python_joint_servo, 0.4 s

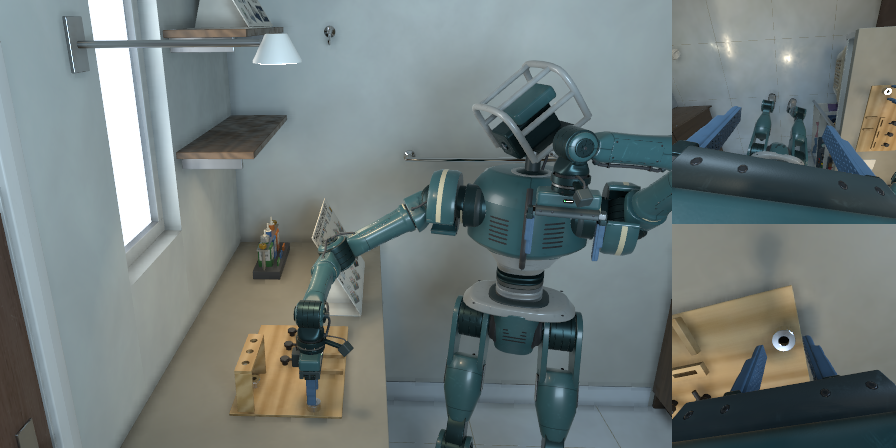R joints 37 57 -40 80 -116 87 -95, 468 -440 854, 0 0 -100, 96 28 0, 50. L joints 134 22 -103 88 -50 97 -116, 411 68 1261, 0 0 -100, 0 -100 0, 110. Torso joints 446. Base. Camera 1514 -4 1683, -89 -32 -34, -33 94 -1
right.servo_j([0.642, 0.992, -0.695, 1.390, -2.020, 1.518, -1.658])
right.gripper.move(0.050)
left.servo_j([2.331, 0.384, -1.791, 1.536, -0.877, 1.686, -2.026])
left.gripper.move(0.110)
torso.move(0.446)
base.move(0.000, 0.000, 0.000)

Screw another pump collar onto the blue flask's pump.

right.servo_j([0.616, 0.959, -0.718, 1.337, -2.044, 1.454, -1.678])
